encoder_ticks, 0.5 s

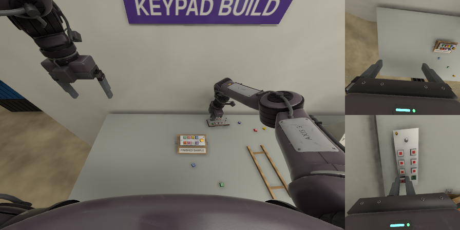R joints 81 21 -117 39 -64 17 19, 622 -281 42, 0 0 -100, -100 -10 0, 15. L joints -17 141 35 109 -78 48 137, 432 276 431, 0 0 -100, 0 -100 0, 110. Torso joints 850. Base. Head 0 51. Camera 133 0 694, 62 0 -78, 0 -100 0
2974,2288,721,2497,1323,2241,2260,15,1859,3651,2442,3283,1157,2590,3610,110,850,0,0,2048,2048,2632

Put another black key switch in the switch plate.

2975,2291,724,2506,1323,2235,2263,0,1859,3651,2442,3283,1157,2590,3610,110,850,0,0,2048,2049,2632
